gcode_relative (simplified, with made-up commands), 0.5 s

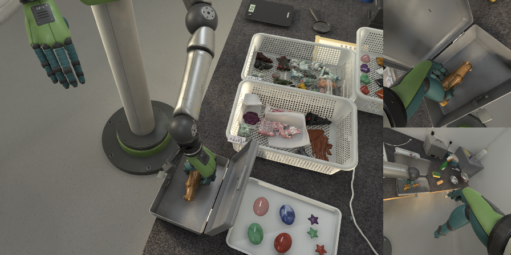R 486 -140 427, 0 0 -100, 100 10 0, 96, tips 15 -12 123, 21 106 124, 4 106 125, -13 107 122, -28 104 102. L 679 85 41, -19 -21 -96, -68 -68 29, 36, tips 15 -23 124, 21 -76 125, 4 -72 125, -12 -68 122, -27 -70 109. Camera 1034 -49 896, -52 18 -84, 34 94 0

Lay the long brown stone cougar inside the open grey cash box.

T2 G91 G1 X-0.2 Y0.3 Z-13.4 A0.0 B0.0 C0.0 S21.8
